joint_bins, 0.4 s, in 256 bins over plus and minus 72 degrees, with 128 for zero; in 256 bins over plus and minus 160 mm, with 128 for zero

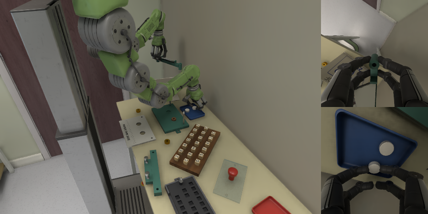R joints -40 20 10 61 151 88 74, 511 147 819, 25 14 -96, -50 86 0, 19, tips 18 -17 130, 18 18 131, -18 9 127, -18 -10 127. L joints 45 -18 85 45 122 145 -68, 377 490 1008, 0 0 -100, 83 56 0, 11, tips 19 13 145, 18 -14 145, -18 -14 145, -18 13 146. Torso joints 792. Base. Camera 86 -784 1514, 18 81 -57, 97 -24 -4

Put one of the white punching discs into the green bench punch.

126 119 140 142 119 150 118 9 128 128 128 128 128 128 128 128 128 128 128 128 128 128 128 128 128 128 128 0 128 128 128 128 128 128 128 128 128 128 128 128 128 128 128 128
